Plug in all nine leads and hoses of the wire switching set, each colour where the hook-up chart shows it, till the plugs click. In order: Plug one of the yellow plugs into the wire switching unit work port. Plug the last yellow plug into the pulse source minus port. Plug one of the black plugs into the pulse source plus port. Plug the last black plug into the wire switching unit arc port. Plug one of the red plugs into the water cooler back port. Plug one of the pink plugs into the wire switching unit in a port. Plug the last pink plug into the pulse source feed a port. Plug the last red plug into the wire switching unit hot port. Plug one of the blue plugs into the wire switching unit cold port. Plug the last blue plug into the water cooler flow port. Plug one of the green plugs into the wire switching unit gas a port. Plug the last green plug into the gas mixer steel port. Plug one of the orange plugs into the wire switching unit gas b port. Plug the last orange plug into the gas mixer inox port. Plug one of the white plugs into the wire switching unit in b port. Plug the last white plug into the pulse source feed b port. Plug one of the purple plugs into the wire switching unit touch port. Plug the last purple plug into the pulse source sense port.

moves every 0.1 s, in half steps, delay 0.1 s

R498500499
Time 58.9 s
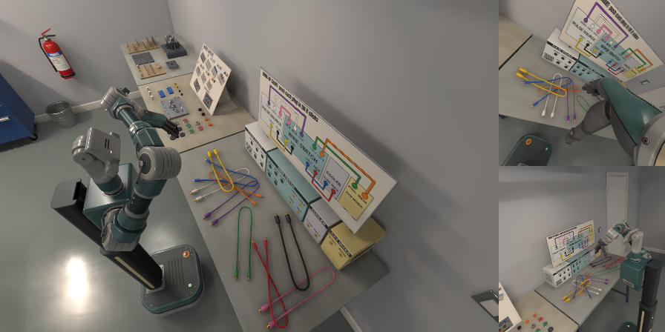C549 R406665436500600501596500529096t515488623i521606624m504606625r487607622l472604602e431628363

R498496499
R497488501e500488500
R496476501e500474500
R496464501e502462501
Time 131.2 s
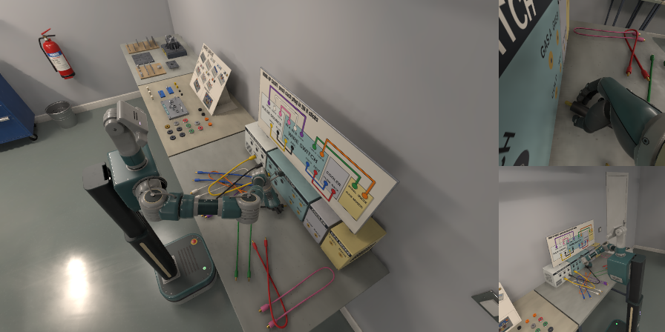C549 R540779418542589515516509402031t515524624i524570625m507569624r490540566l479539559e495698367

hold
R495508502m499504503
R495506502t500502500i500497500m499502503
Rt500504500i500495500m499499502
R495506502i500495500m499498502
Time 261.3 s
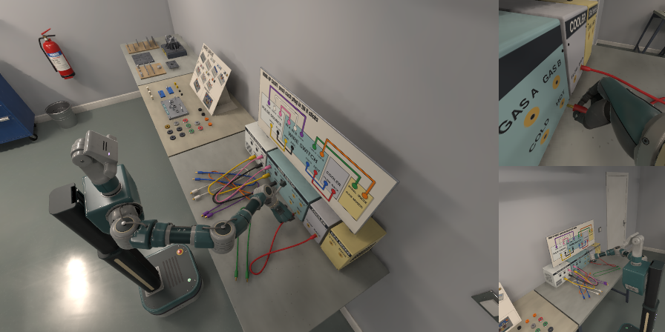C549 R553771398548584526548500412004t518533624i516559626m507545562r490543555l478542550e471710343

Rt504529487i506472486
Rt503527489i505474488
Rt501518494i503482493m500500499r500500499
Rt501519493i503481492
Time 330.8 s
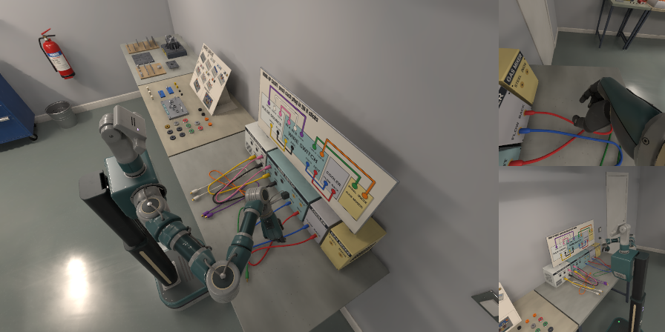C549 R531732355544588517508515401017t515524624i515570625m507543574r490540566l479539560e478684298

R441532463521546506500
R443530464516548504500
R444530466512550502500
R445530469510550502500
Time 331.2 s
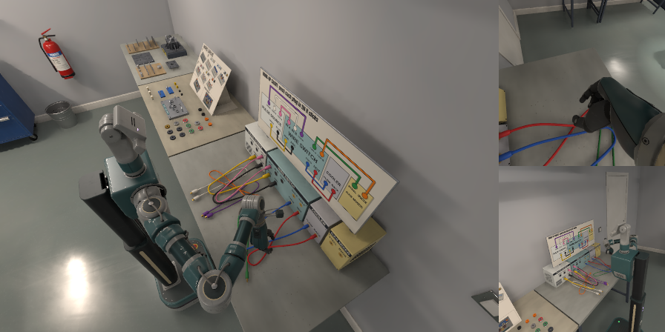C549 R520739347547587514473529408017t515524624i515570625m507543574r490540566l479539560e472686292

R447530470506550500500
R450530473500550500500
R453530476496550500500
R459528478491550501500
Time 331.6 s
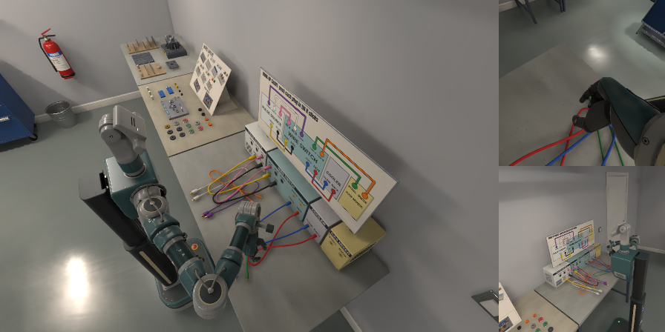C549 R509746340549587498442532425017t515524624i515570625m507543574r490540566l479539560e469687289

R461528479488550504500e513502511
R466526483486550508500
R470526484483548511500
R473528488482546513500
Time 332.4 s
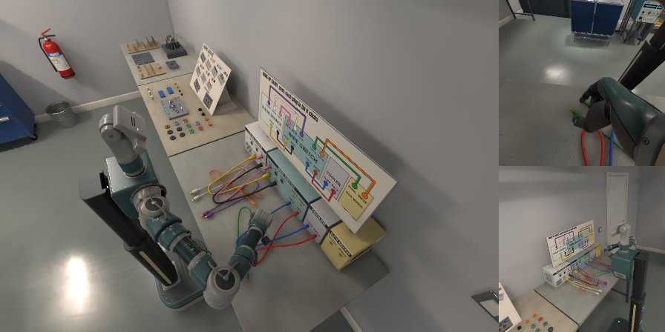C549 R497759331518586452403507476017t515524624i515570625m507543574r490540566l479539560e476691297

R491550495489530517500
R494550498495518509500
R496544500
R496526500
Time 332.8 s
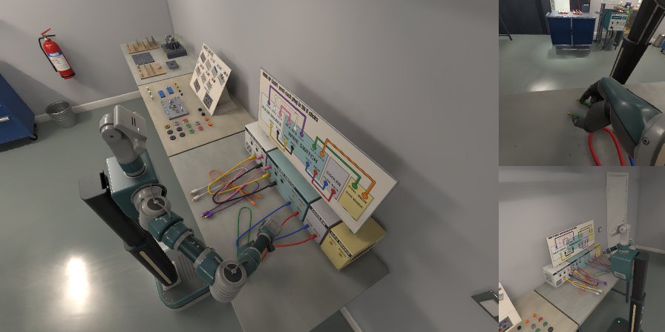C549 R495769330500584445400496495017t515524624i515570625m507543574r490540566l479539560e480696302

R497510501
hold
hold
hold
R498512499500504500500i500499500
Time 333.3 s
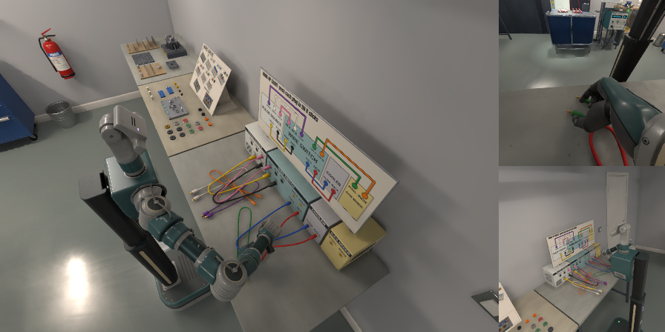C549 R495772330500584445400497495017t515524624i515570625m507543574r490540566l479539560e480698303

R499526497500506500500t501508499i501493499m500500499l500500499
R499534497t501502500i500499500m500500501l501500500
R500532500500502500500t500505499i500496499m499500500l501500500
R497530501t501514496i501487496m500500498r500500498l500500498
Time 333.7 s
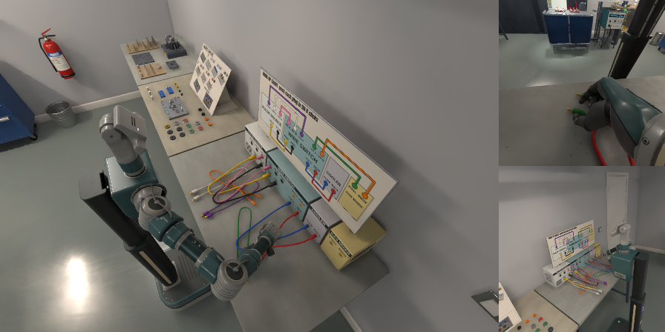C549 R495776329498584445400496497011t515528624i516566625m507543573r490540566l479539559e480699304

R497524501t500501500i500499500m500501500r500500501l499500500
R497514501t501507499i501494499m500500499r500500499l500500499
Rt498491502i499506502m500500502r500500501l500500501
Rt496489502i499506502
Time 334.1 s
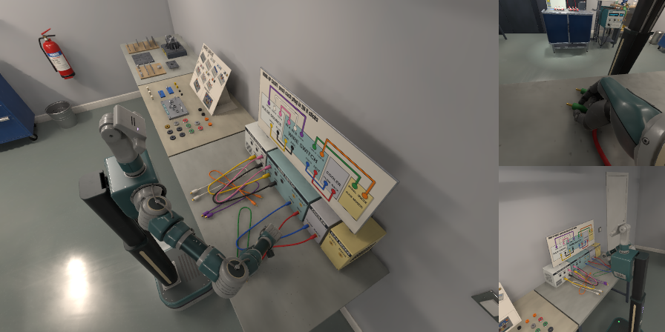C549 R496781330498584445400496498003t518535622i516563624m506544573r490540565l478539559e481701306

Rt495487502i498507502
Rt494487503i498508502
Rt494487503i498509502
R498506499t493487503i498509502
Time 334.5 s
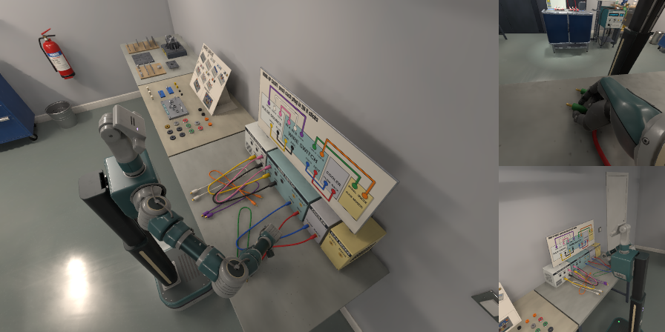C549 R495780330498583445400496498006t518532623i516563625m506543574r490540566l478539559e481701306

R499506497t496499502i500498501
R499506497t497503500i500494500
Rt497505500i501492499
Rt497506499i501491499
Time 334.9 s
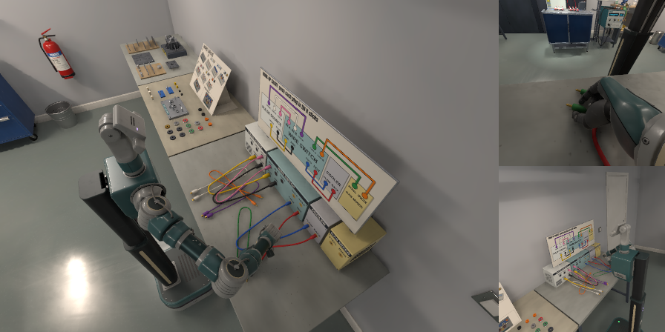C549 R496780330498584445400496498008t518531625i515565626m506543574r490540566l478539559e481701306

Ri501493500
Rt497507497i501492497
Rt499523491i503478490m500500497r500500498l501500498
Rt502537481i507466480r500500497
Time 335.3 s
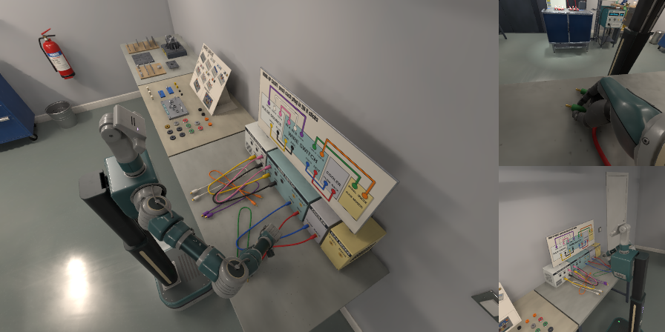C549 R496780330498584445400497498004t518533625i516560626m506543574r490540566l478539559e481701306

Rt502540479i508463478m500500497l501501497
Rm500500497r500500497
R496502499t502538479m500500497r500500497l501501498
R496498499m500500497l500500498
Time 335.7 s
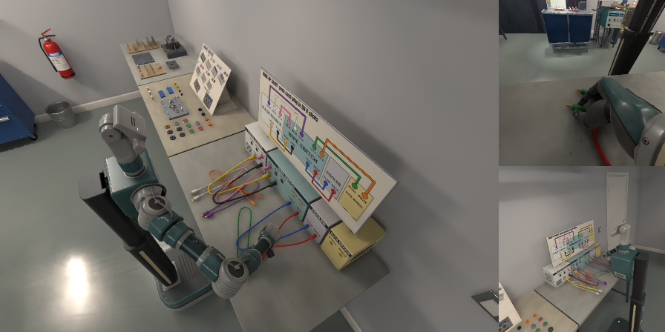C549 R496780330498584445400496498001t519535624i516558625m507544571r490540563l479540556e481701306

R496494499m500500497r500500497l500500498
hold
Rt501531485i506469483m500500497r500501497l500501498
Rt500524490i505475489m500500497r500501497l500501498
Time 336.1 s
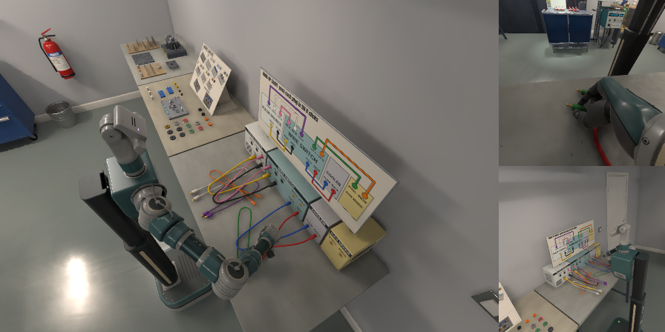C549 R495780329498584445400496498001t518536624i516559625m507544567r490540559l479540554e481701305

Rt499517494i503482493m500500497l500501498
Rm500500497r500501498l500501498
Rm500501498
R498490499500496494500
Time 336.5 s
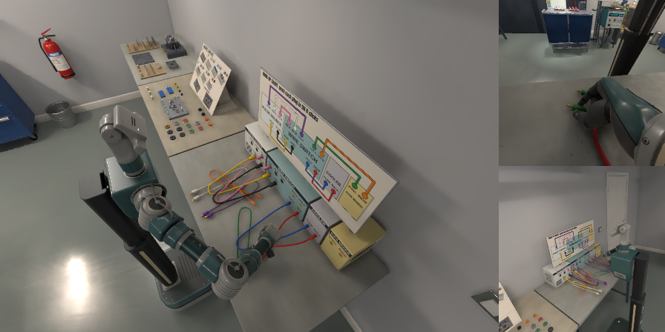C549 R495780329498584445400496498002t518535624i516559625m507544564r490541556l478541551e481701305

R499474497501492485500r499502500
R503460493500488477500
R504454489497482469500
R507458486494478466500
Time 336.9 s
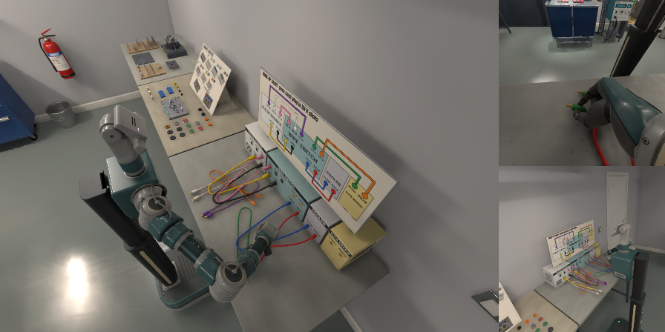C549 R496775329509584446400506493002t517534624i516559625m507545562r490543556l478542551e479698301

R512464485494476466500
R515470484494474466500
R515474484494472464500t501519493
R515478482494472466500
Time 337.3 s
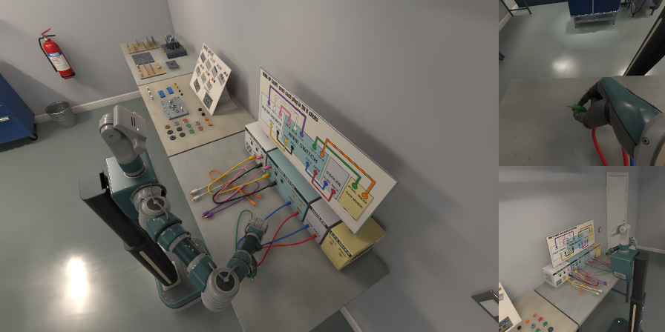C549 R500767325539575447408530475002t517534624i516559625m507545562r489543556l478542551e474693295

R519478484493470467500t502523491i504478490
R523476485492468471500t503526489i505474488
R529470485486466474500t503530486i504470485
R535458487482466474500t505534484i504467482
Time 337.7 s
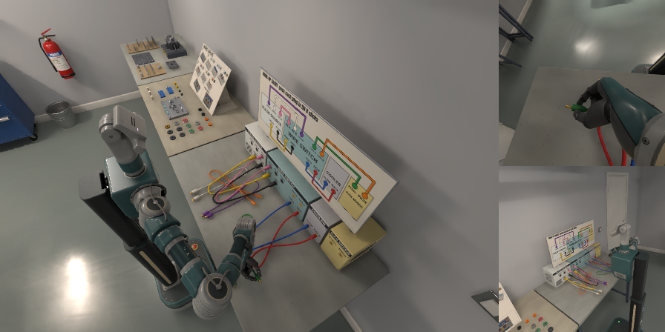C549 R506762322566560455425548454002t516535624i519559625m507545562r489543556l478542551e469691290

R540446491483468472500t505537480i506465479
R543430495485470471500t505531486i505471485r500500499
R546414496490472471500t504525489i505476489
R546402498496474471500t504526489i505475488
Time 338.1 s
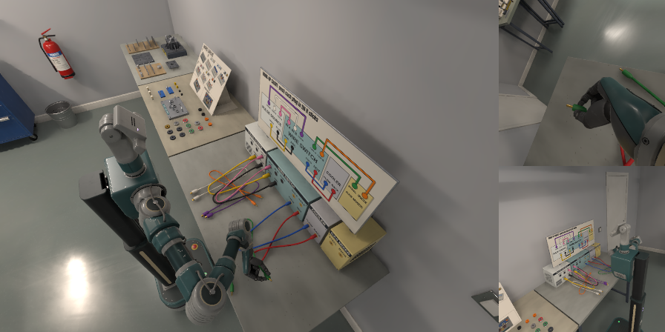C549 R516750320585541467449554433002t517535624i516559625m507545562r489543556l478542550e465689286

R542398501499472474500t503525489i505476489
R540394502501472481500t503526489i505475489
R535392503499472485500t503530486i506471486
R533390502499474487500t504533484i507468483e447490471
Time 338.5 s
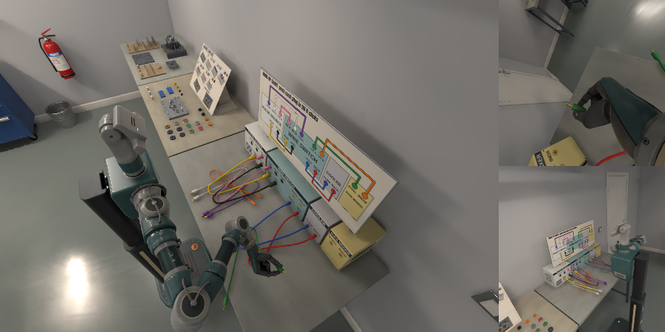C549 R526728321596524485473560424002t518535624i516559625m507545562r490543555l478542550e455684280

R531388503495474490500t504536481i508465480e452498475
R529388502493474491500t504538479i508463478e458500480
R525386501493474491500e466500483
R523386500491474490500e468502488
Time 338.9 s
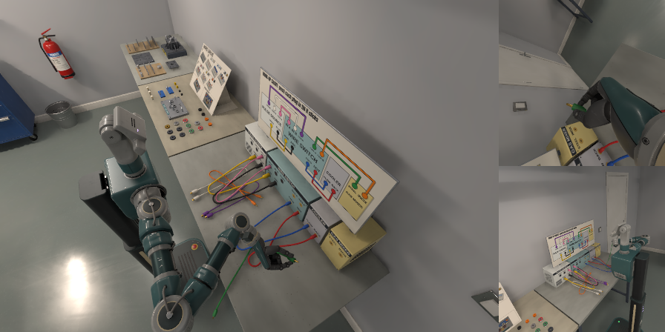C549 R533705322599517503493559419001t519536624i516559625m507545562r490543555l478542550e446683275

R522388500487474489500e473506488
R518388498486470486500
R515388495487468482500
R510396495490464481500
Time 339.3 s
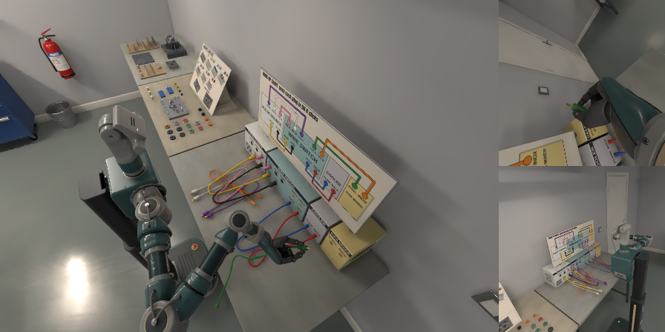C549 R538681322597510522513551415001t519536624i516559625m507545562r490543555l478542550e441684273

R508406495491462479500
R504410495493460478500
R499408497497460480500
R490408503501458481500e480512497
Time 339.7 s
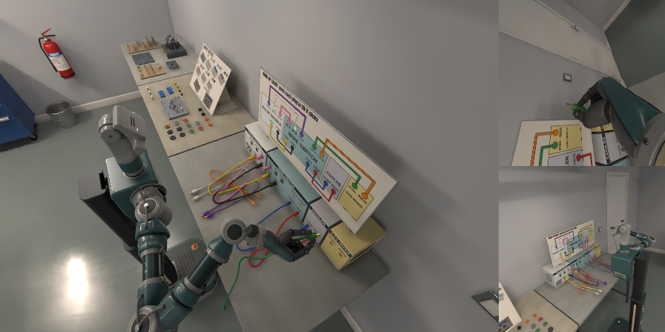C549 R540660321588500547543542420001t519536624i516559625m507545562r490543555l478542550e433685271

R479414511504458482500e482516496
R466432522508458484500e482512497
R453460534511458487500e470514495
R445494544512458490500t502536480e459520495
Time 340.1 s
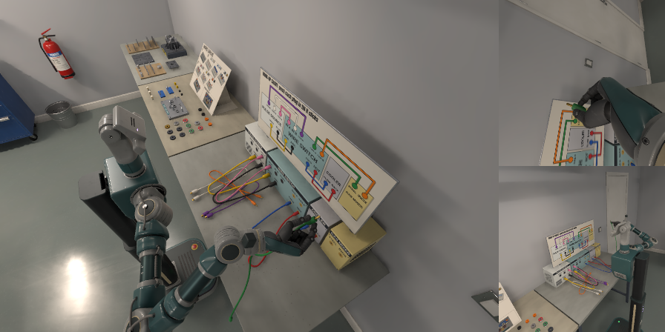C549 R536642324570488571569537438001t519536624i516559625m507545562r490543555l478542550e430687270

R440530552515458495500e446528495
R440556557515458499500e444540496
R442574557516458504500e449548500
R448584559512460509500e462550505
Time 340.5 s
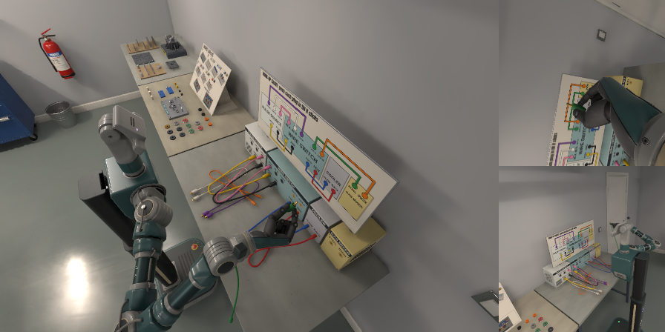C549 R523646335545477586586538466001t519536624i516559625m507545562r490543555l478542550e420693270

R452590561508462514500e472550507
R455592562502464518500e486544510
R458594561494468521500e491534507
R460592560486470520500
